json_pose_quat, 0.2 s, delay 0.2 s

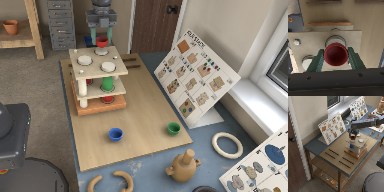R 481 227 264, 0 0 -100, 99 17 0, 52. Base. Camera 386 -615 724, 27 70 -66, 96 -25 13
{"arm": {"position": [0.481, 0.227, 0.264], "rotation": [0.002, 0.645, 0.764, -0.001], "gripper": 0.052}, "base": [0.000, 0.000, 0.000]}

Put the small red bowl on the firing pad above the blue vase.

{"arm": {"position": [0.481, 0.227, 0.258], "rotation": [0.001, 0.646, 0.764, 0.001], "gripper": 0.046}}
